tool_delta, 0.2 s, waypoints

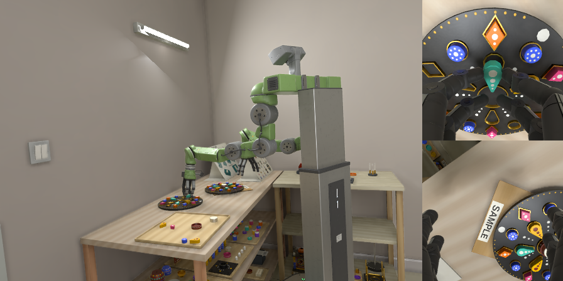R 225 379 1966, 0 100 0, -80 0 -60, 126, tips 18 -74 147, 18 74 147, -18 74 147, -18 -74 147. L -174 444 1742, -16 98 -6, 35 0 -94, 19, tips 18 17 147, 18 -18 147, -18 -12 145, -18 13 145. Base. Camera 497, -1 7 100, 100 7 0

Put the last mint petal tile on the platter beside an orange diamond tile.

R500500500500500500500 L502501515499500499485t500496498i500506498m500499500r500501500 B500500500
